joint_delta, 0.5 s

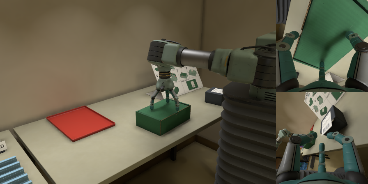R joints 72 102 -146 108 -96 -72 15, 284 -478 884, 93 33 -14, -13 -4 -99, 32, tips 0 -24 146, 21 12 146, -21 12 147. L joints 94 6 -110 74 127 -87 -35, 535 -3 884, -5 1 -100, 58 81 -2, 134, tips 0 75 146, 65 -37 147, -65 -38 147. Torso joints 367. Base. Camera -100 970 1367, 61 -72 -33, -77 -64 -3

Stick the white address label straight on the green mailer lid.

R498495496497505492496501t500500500i501500500m500500500 L500501500501500500500501t500500500i500500500m500500500 B500500500
